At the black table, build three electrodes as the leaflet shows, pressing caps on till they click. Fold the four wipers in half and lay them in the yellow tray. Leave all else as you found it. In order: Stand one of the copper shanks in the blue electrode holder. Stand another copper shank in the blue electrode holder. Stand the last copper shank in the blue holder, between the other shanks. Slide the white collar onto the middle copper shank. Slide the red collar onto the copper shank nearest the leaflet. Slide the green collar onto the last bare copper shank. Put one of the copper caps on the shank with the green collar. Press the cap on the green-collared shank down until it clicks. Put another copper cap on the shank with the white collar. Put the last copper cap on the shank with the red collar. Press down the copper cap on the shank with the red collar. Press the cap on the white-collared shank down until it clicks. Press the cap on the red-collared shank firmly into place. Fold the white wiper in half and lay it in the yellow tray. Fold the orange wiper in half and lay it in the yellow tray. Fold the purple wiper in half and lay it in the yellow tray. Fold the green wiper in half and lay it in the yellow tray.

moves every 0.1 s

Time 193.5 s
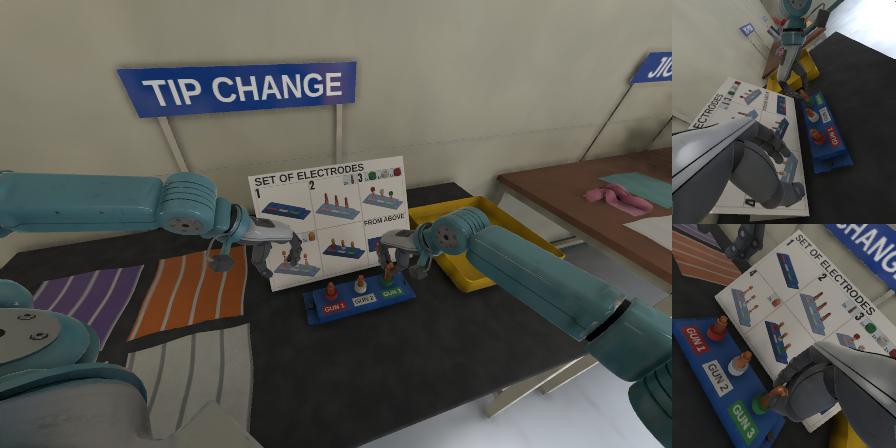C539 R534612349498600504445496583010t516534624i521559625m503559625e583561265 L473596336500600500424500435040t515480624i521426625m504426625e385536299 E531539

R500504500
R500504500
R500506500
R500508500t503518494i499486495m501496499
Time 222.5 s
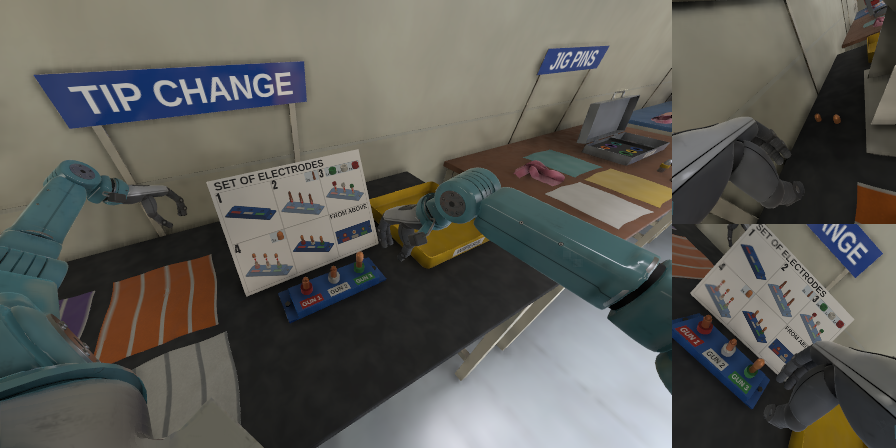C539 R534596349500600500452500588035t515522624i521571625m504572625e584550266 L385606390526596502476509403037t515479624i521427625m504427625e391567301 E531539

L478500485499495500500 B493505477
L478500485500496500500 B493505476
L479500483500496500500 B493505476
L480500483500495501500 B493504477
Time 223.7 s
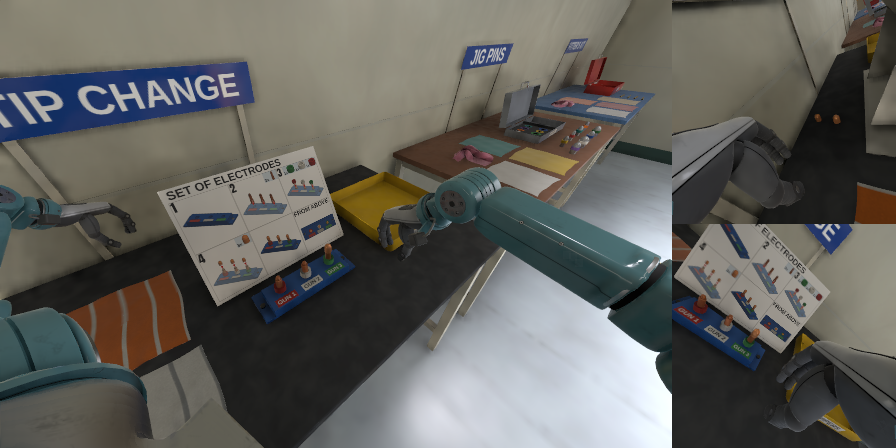C539 R534596349500600500452500588035t515522624i521571625m504572625e584550266 L361606370525596507496508400037t515479624i521427625m504427625e385571285 E531539

L489501488500497500500 B496503486
L491500490 B496503487
L492500491499498500500 B497502489
L493500492500498500500 B497501491
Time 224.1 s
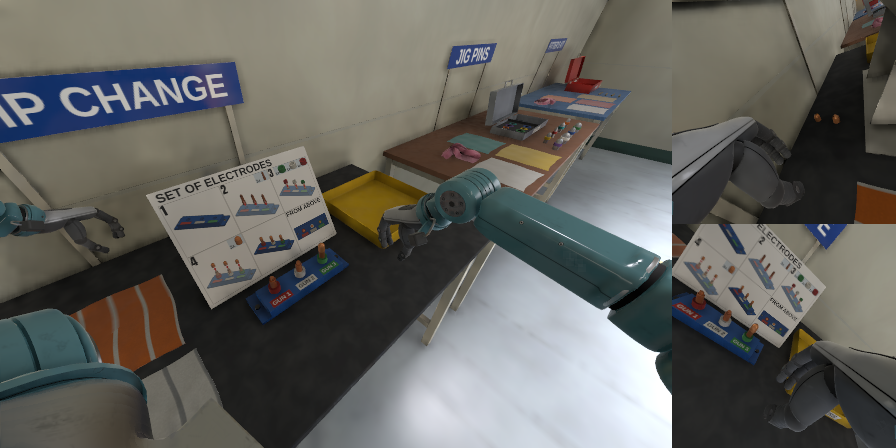C539 R534596349500600500452500588035t515522624i521571625m504572625e584550267 L356606365525596508500508400037t515479624i521427625m504427625e384572282 E531539

L495500494500498500500 B498501493
L496500495 B499501494
L497500497 B499501496
hold
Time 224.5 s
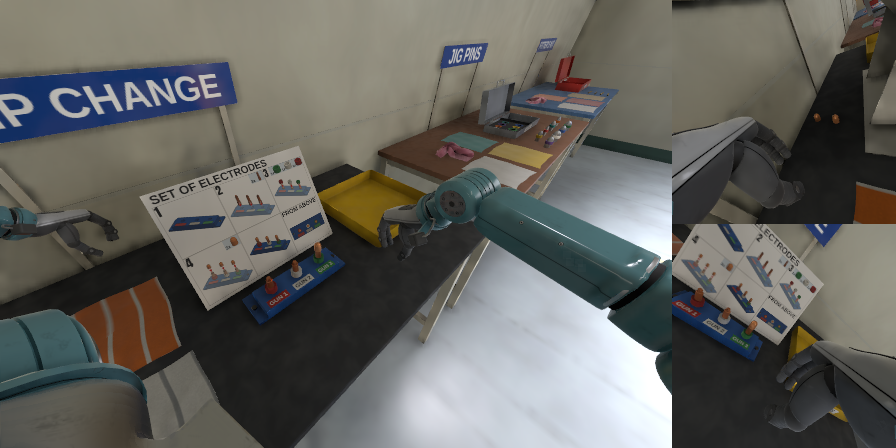C539 R534596349500600500452500588035t515522624i521571625m504572625e584550267 L354606363525596508502508400037t515479624i521427625m504427625e383572280 E531539

hold
hold
hold
L500500500 E503500
E521500
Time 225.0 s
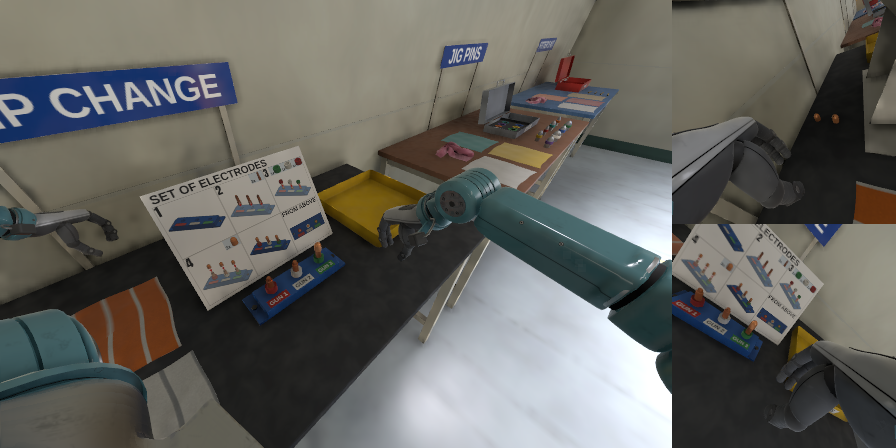C539 R535596349500600500452500588035t515522624i521571625m504572625e584550266 L354606363525596508502508400037t515479624i521427625m504427625e384572280 E532539

E548500
E571500
E576500
E559500
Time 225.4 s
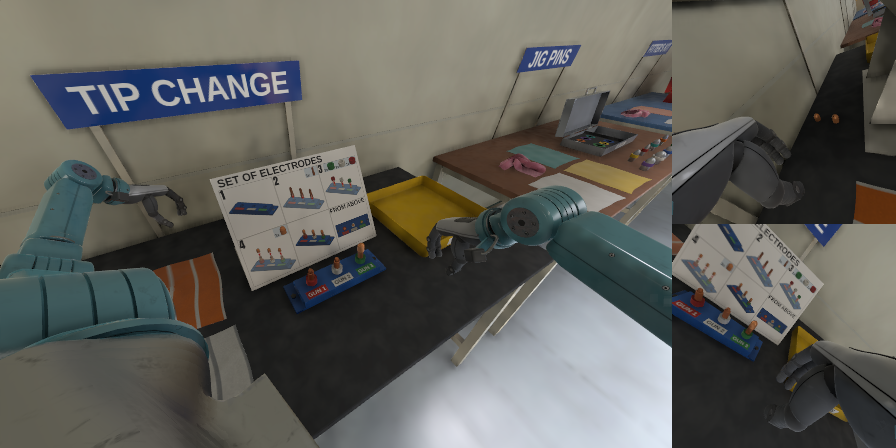C539 R563596337500600500476500597035t515522624i521571625m504572625e590550245 L392606396526596502477508403037t515479624i521427625m504427625e400572308 E546539

hold
hold
hold
hold
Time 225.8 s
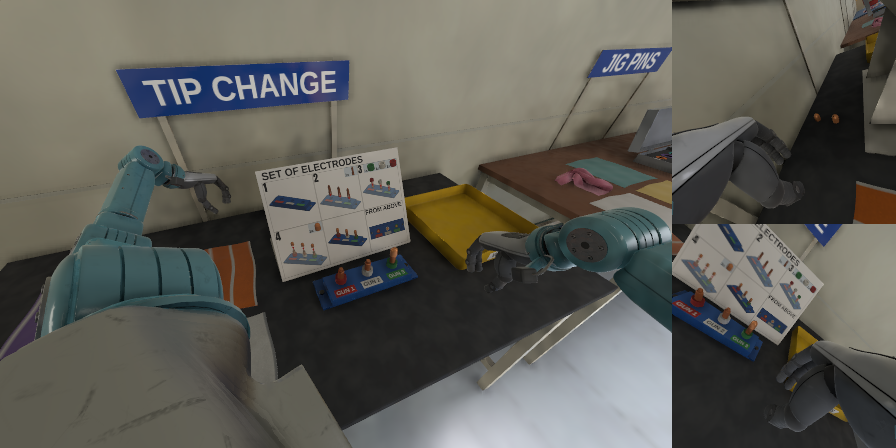C539 R575596329500600500487500599035t515522624i521571625m504572625e591550235 L412606407526596499466508406037t515479624i521427625m504427625e410572320 E553539

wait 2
L501500500
L504502501500501500500
L508504503500503499500
L513505505500504499500
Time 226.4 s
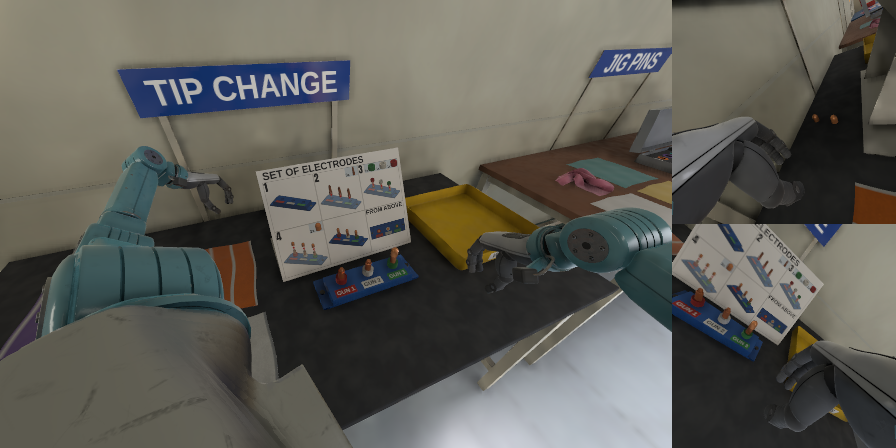C539 R575596329500600500487500599035t515522624i521571625m504572625e591550235 L414607408527596498464508407037t515479624i521427625m504427625e410572320 E553539

L516507505500505499500
L519509506501506499500
L522510507501507498500
L526511509501508498500
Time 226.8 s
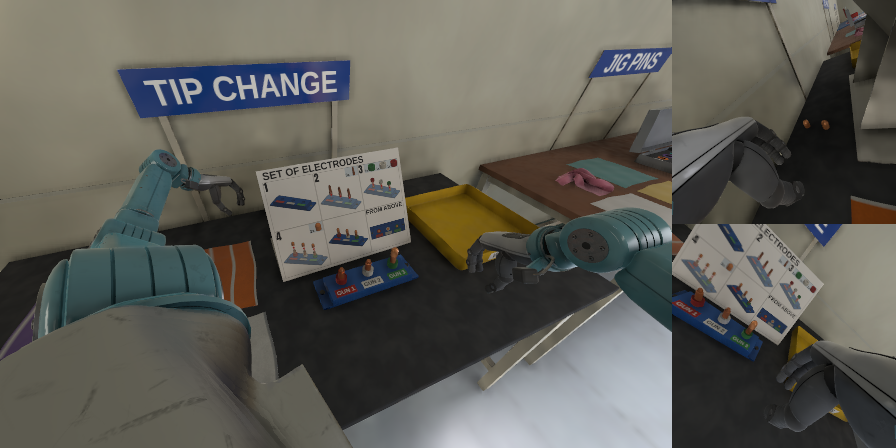C539 R575596329500600500487500599035t515522624i521571625m504572625e591550235 L422611411528596496456510411037t515479624i521427625m504427625e414573324 E553539

L528512509501509498500
L528512509501509498500
L528512509501509498500
L528511510500509498500
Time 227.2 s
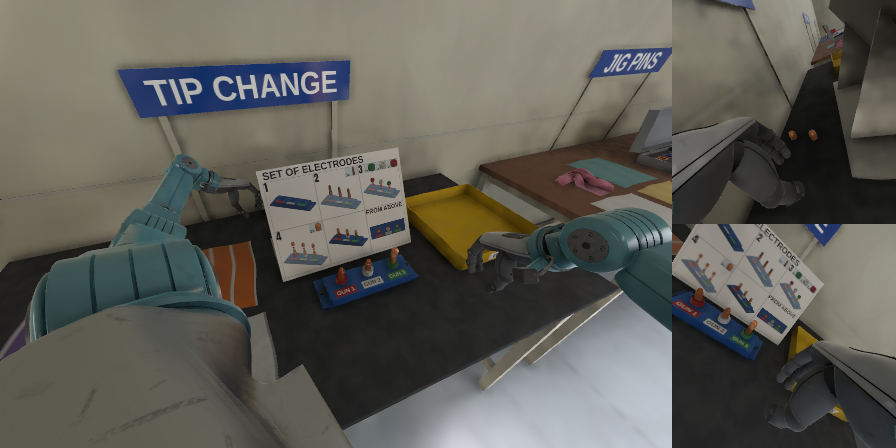C539 R575596329500600500487500599035t515522624i521571625m504572625e591550235 L434616414530595494445512418037t515479624i521427625m504427625e420572331 E553539

L528511510500508499500
L528509510501505499500
L529508510
L530507510
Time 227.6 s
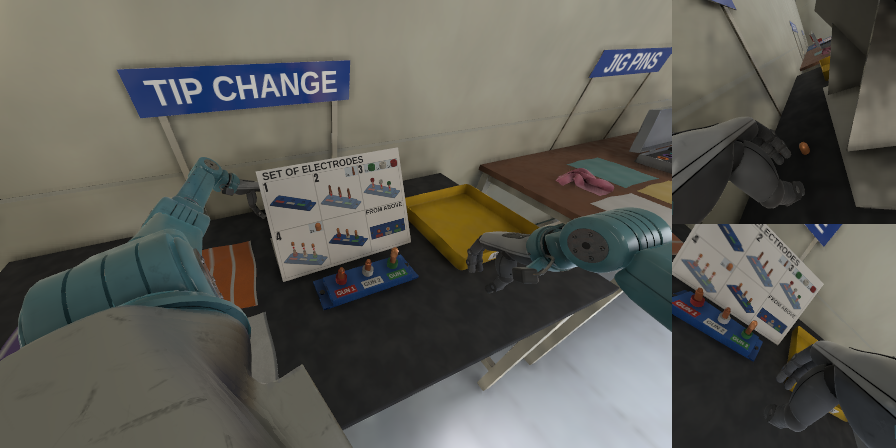C539 R575596329500600500487500599035t515522624i521571625m504572625e591550235 L446620419531595491438513422037t515479624i521427625m504427625e429571337 E553539

L529507511
L526506510
L523505509
L519504507
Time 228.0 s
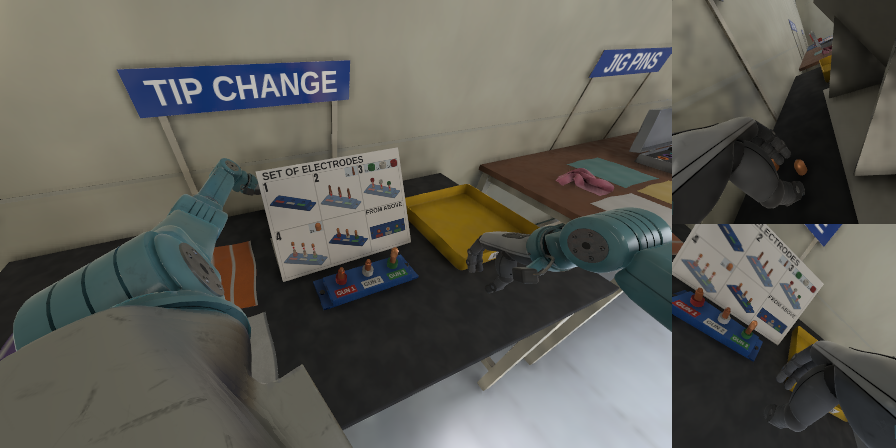C539 R575596329500600500487500599035t515522624i521571625m504572625e591550235 L458622423531595491439513422037t515479624i521427625m504427625e436572341 E553539

L516503506
L512503504
L508502503
hold
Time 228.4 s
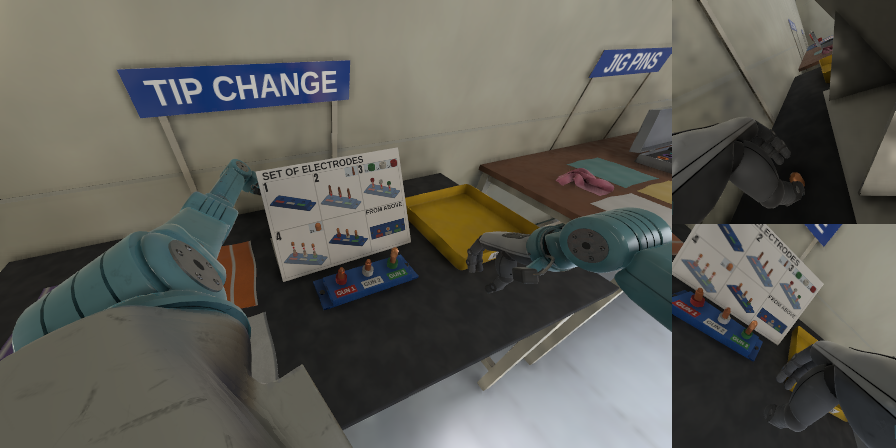C539 R575596329500600500487500599035t515522624i521571625m504572625e591550235 L463624425531595492439513422037t515479624i521427625m504427625e440572342 E553539

L501500501
hold
hold
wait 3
L500503500500499501500
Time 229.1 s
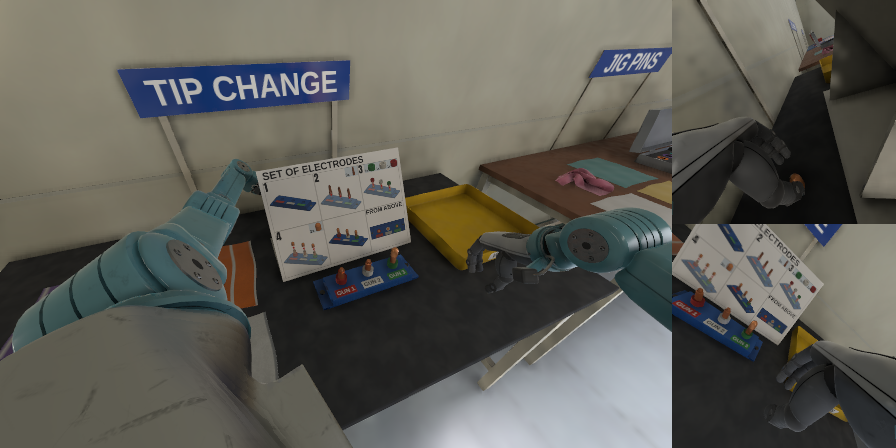C539 R575596329500600500487500599035t515522624i521571625m504572625e591550235 L463624425531595492439513422037t515479624i521427625m504427625e440571343 E553539

L500506500
L500509499501499502500
L501510500502498502500
L500511500501498502500
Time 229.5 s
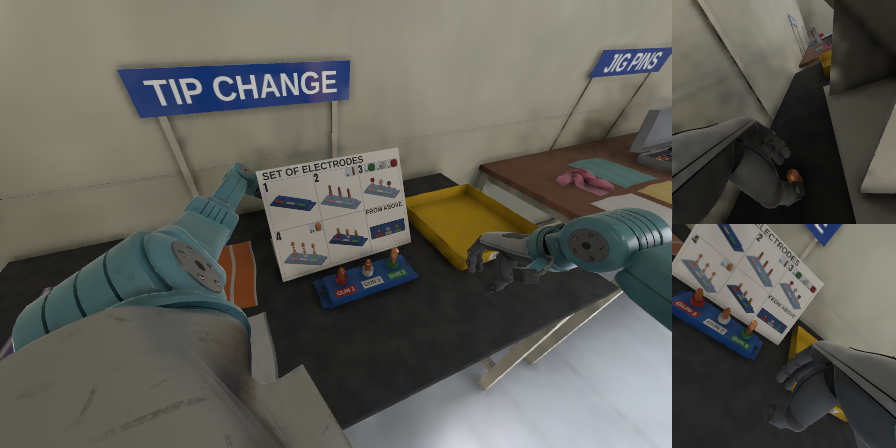C539 R575596329500600500487500599035t515522624i521571625m504572625e591550235 L463627425529596494440513421037t515479624i521427625m504427625e439574341 E553539

L500510500501498502500
L500508500501498502500
L500506500501499502500
hold
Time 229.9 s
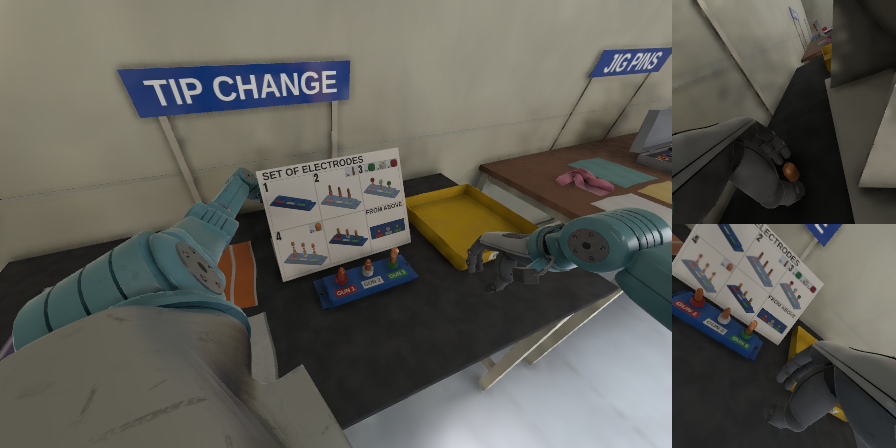C539 R575596329500600500487500599035t515522624i521571625m504572625e591550235 L463631425526596495442512420037t515479624i521427625m504427625e439576340 E553539

hold
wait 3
Lt500496500i500505500m500505500
Lt500490500i500511500m500510500
Lt500489500i500512500m500511500
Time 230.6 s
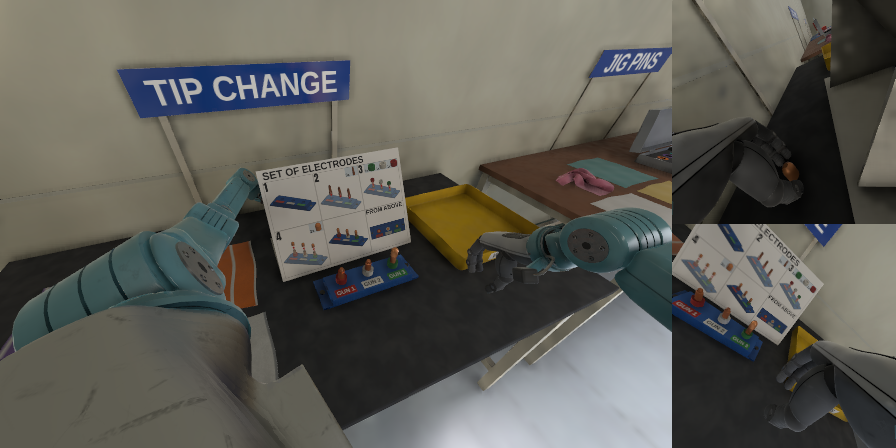C539 R575596329500600500487500599035t515522624i521571625m504572625e591550235 L463631425526596495441512420029t515476624i521431625m504432625e439576340 E553539

Lt500490500i500511500m500510500
Lt500495500i500505500m500505500
Lt500502500i500501499m500499500
Lt500497498i500504498m500500499
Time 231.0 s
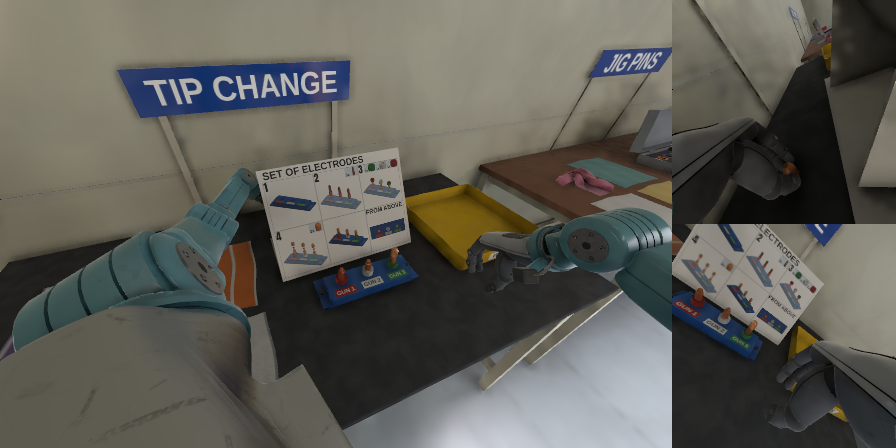C539 R575596329500600500487500599035t515522624i521571625m504572625e591550235 L463631425526596496441512420015t515469624i521439626m504440625e439576340 E553539

Lt501490497i500508497m500502499
Lt502486495i500509497m500504498
Lt502487496
Li499509497m500504499
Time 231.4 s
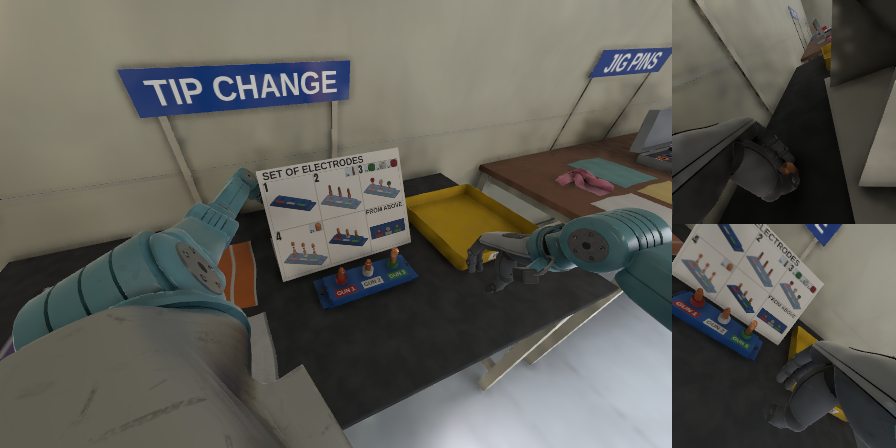C539 R575596329500600500487500599035t515522624i521571625m504572625e591550235 L463631425526596496441512420011t515467623i522440625m504440624e439576340 E553539

Lt501491498i499508498m500503500
Lt501493498i499507498m500502500
hold
hold
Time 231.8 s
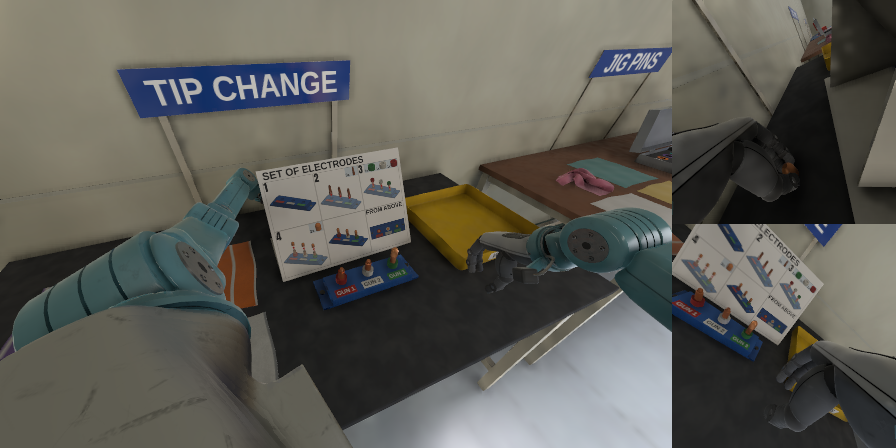C539 R575596329500600500487500599035t515522624i521571625m504572625e591550235 L463631425526596496441512420012t515468623i521441625m504441625e439576340 E553539

hold
hold
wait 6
L500498500
L500496500
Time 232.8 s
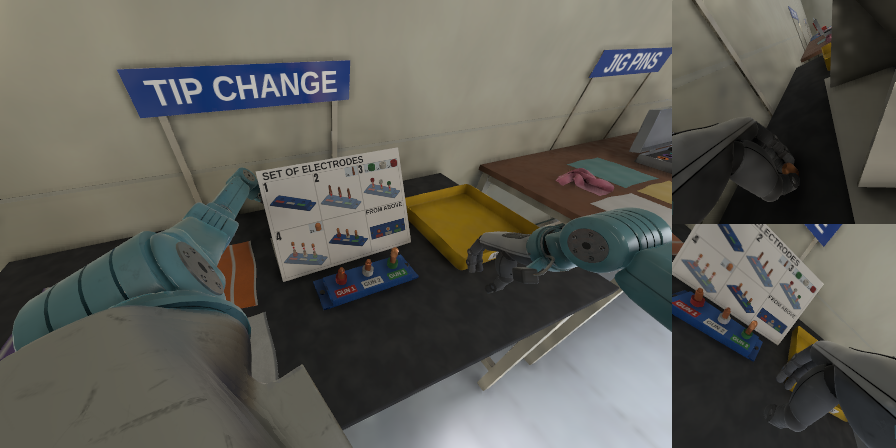C539 R575596329500600500487500599035t515522624i521571625m504572625e591550235 L463630425526596495441512420012t515468623i521441625m504441625e439576340 E553539

L500494500
L500493500
L500493500
L500493500
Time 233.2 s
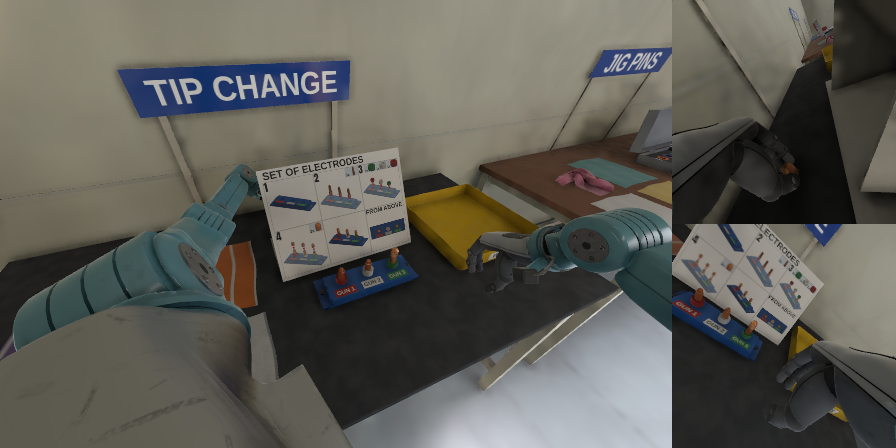C539 R575596329500600500487500599035t515522624i521571625m504572625e591550235 L463628425526596496441512420012t515468623i521441625m504441625e438576339 E553539

L500495500
L500497500
hold
hold
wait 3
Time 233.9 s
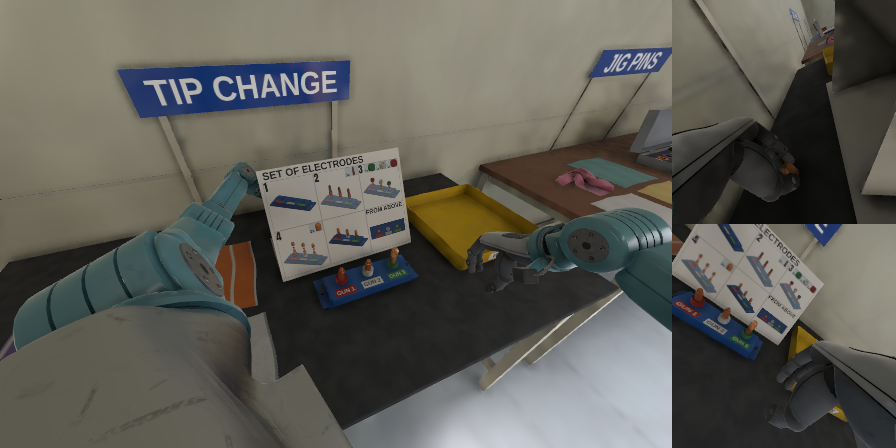C539 R575596329500600500487500599035t515522624i521571625m504572625e591550235 L463626425526596496441512420012t515468623i521441625m504441625e437576339 E553539

L494499497
L488499495500501499500
L482498493500502499500
L477498491
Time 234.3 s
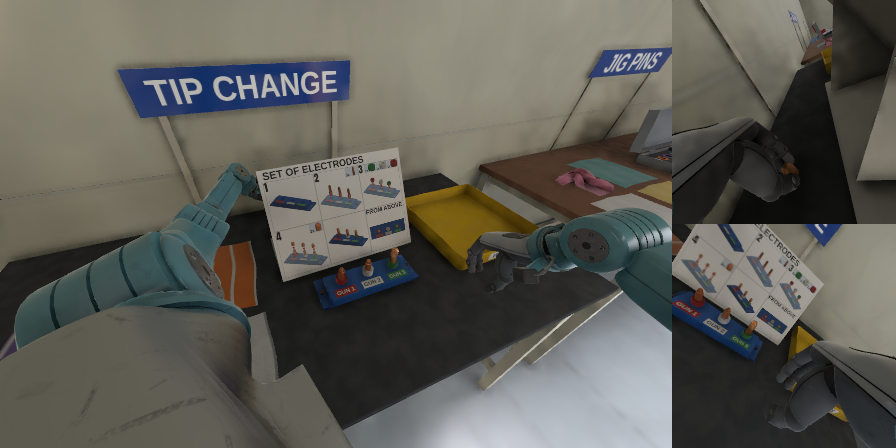C539 R575596329500600500487500599035t515522624i521571625m504572625e591550235 L460626424527596495441513420012t515468623i521441625m504441625e434576338 E553539

L472497489499502499500
L468496487499503499500
L466495484499504499500
L465494481499504499500t502492498m500502498
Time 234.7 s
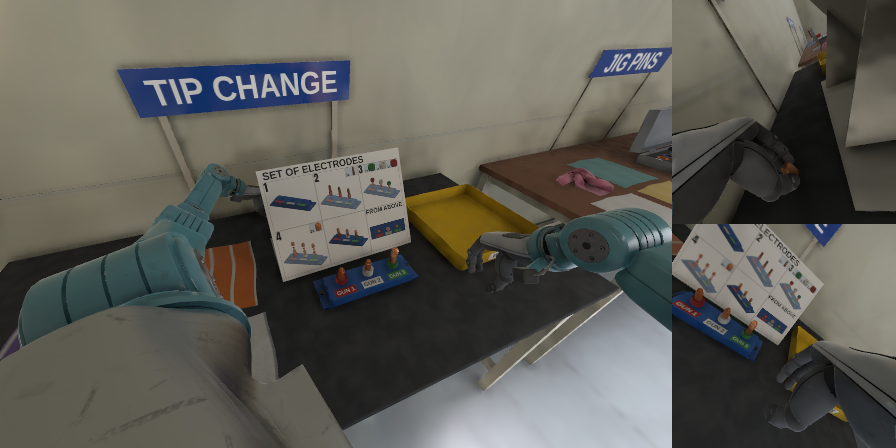C539 R575596329500600500487500599035t515522624i521571625m504572625e591550234 L446624417528596493438513423012t515468623i521441625m504441625e428574335 E553539

L467492478500504500500t502491498m500503498
L471489475500503501500t502490497i499508497e473501478
L474486472500503501500t502488497i499509497m500503499e472503473
L477484470500503501500t502487496
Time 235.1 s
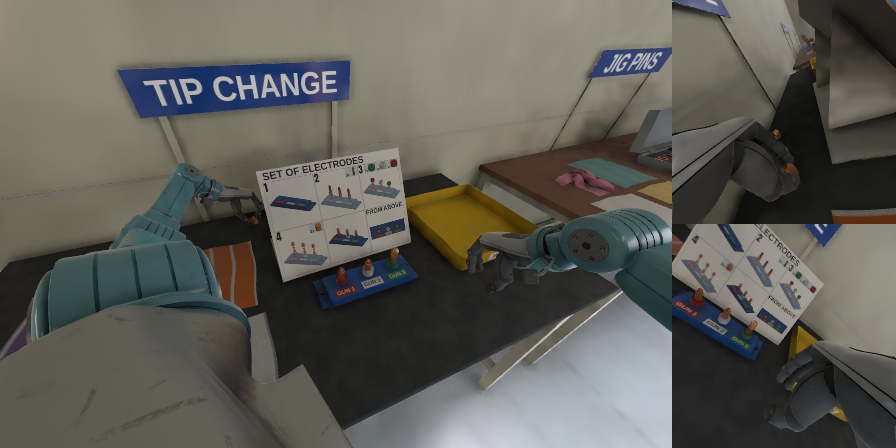C539 R575596329500600500487500599035t515522624i521571625m504572625e591550235 L433620407527596493434513426012t515468624i521441625m504441624e417575326 E553539

L480484468500503502500i500510497m500504499
L483484467500503502500t502487496
L488485465500503502500
L495487465500503501500
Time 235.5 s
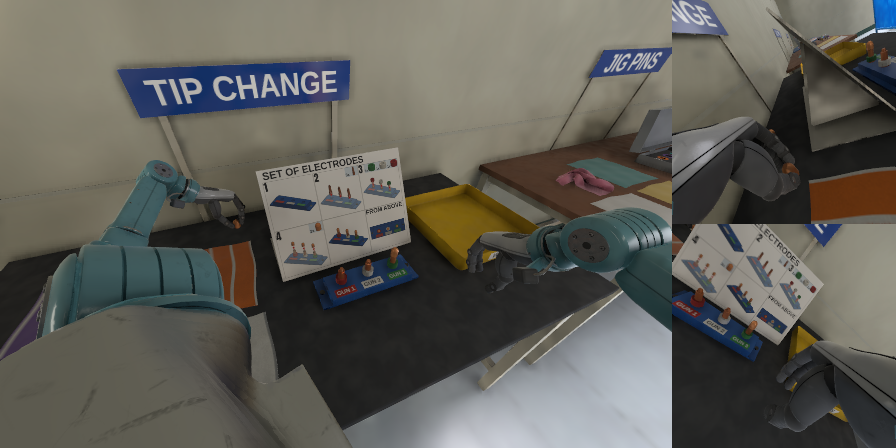C539 R575596329500600500487500599035t515522624i521571625m504572625e591550235 L425613393524597493431512429011t515468624i521441625m504442624e409578313 E553539

L503489464499504501500
L510491464499505500500
L515492463500505500500
L518493462500505500500
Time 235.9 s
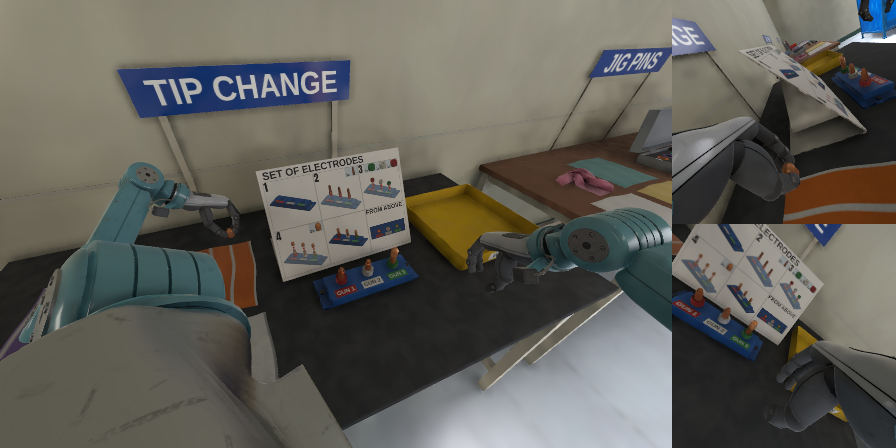C539 R575596329500600500487500599035t515522624i521571625m504572625e591550235 L428608377522597491426511433011t515468624i521441625m504442624e405583300 E553539

L519493462500505500500e496507470
L519493462499505500500
L519493463499505500500
L521493464500505499500
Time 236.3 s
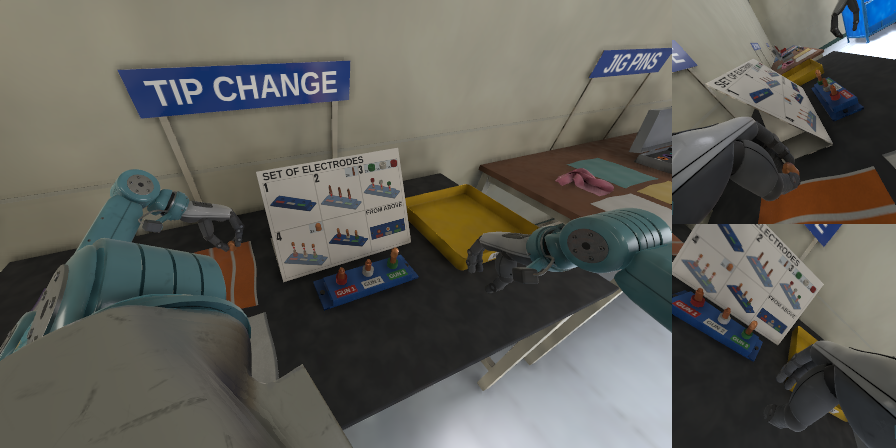C539 R575596329500600500487500599035t515522624i521571625m504572625e591550235 L435606363520598490422510438011t515468624i521441625m504442624e404586287 E553539

L523494467500505499500
L525494471500505500500
L529495478499504500500
L533496485499503500500
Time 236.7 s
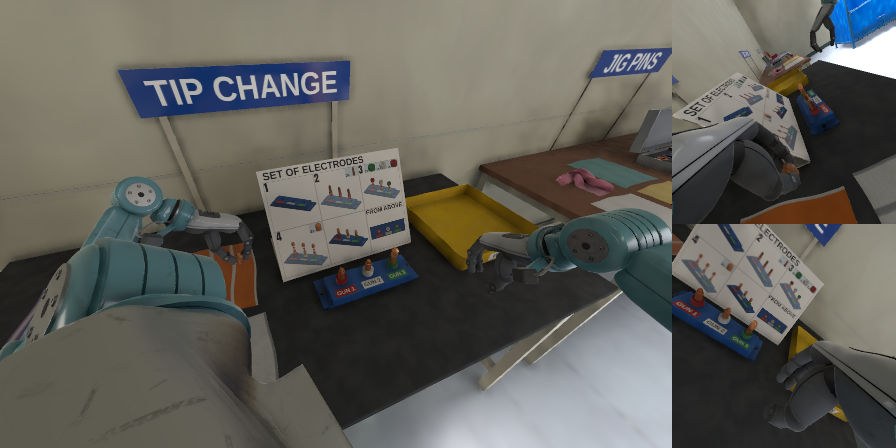C539 R575596329500600500487500599035t515522624i521571625m504572625e591550235 L447603349519598489418510444011t515468624i521441625m504442624e405588280 E553539

L537498493
L541498498500502499500
L543498501500502499500t501489497i499508497
L543498502500502500500t501488496i499509497
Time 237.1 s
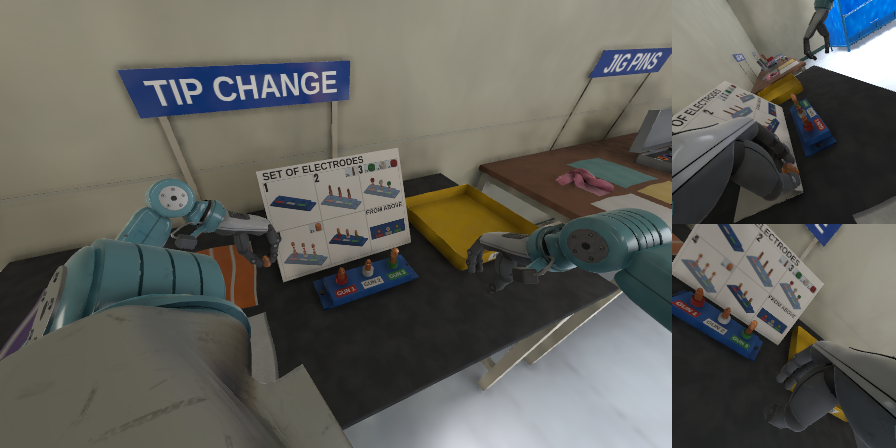C539 R575596329500600500487500599035t515522624i521571625m504572625e591550235 L464602347518598488416509446011t515468624i521441625m504442624e407590284 E553539

L542498502t501487496i499510497m501504498
L542498503500501499500
L542499504500501499500
L542499505500501500500
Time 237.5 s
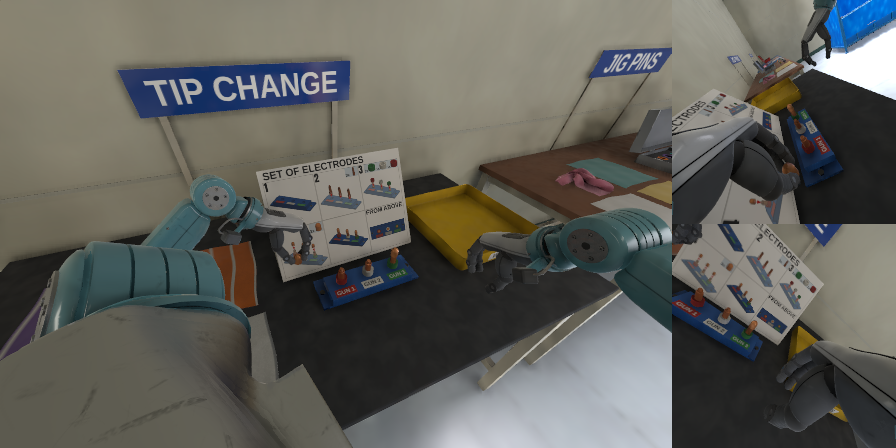C539 R575596329500600500487500599035t515522624i521571625m504572625e591550235 L482602348518598488415509448011t515468624i521441626m504442624e409590296 E553539

L542499508
L542500509
L542500510500500499500
L541500511
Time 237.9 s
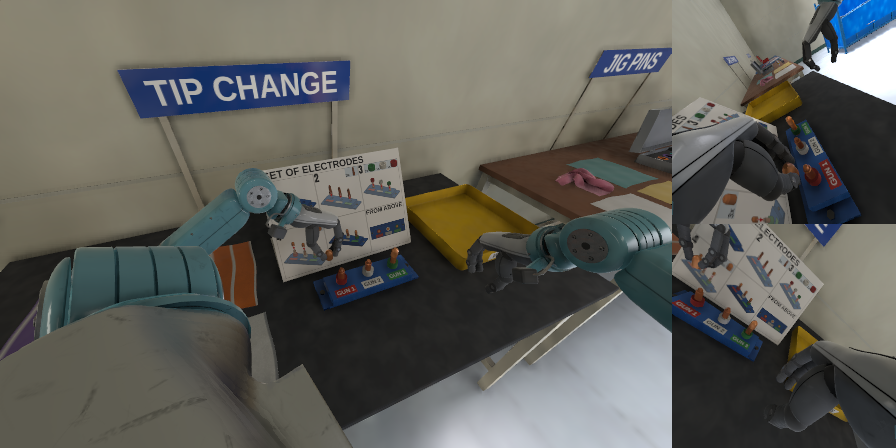C539 R575596329500600500487500599035t515522624i521571625m504572625e591550235 L500601351517598487415508449011t515468624i521441626m504442624e415587312 E553539

L541500512
L541500512
L537500511
L530501509
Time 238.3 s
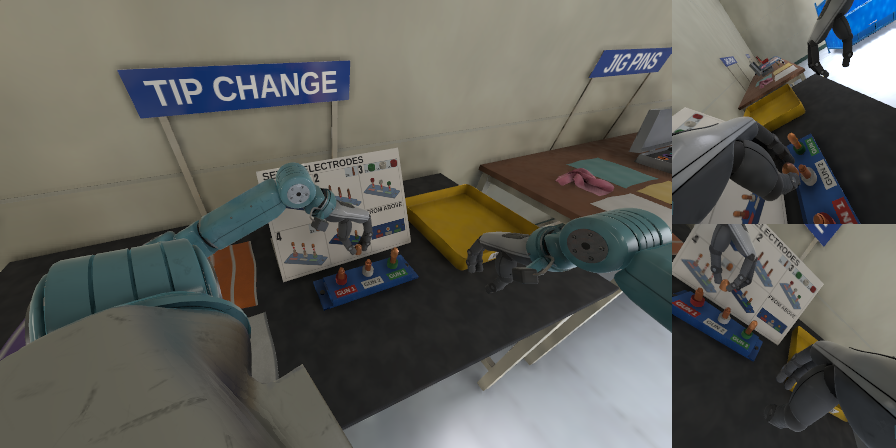C539 R575596329500600500487500599035t515522624i521571625m504572625e591550235 L515602356517598487415508449011t515468624i521441626m504442624e424582327 E553539

L520507505
L510512503
L504514501t501489497i499508497m500503499
L501511500t501491498i499507497m500502499
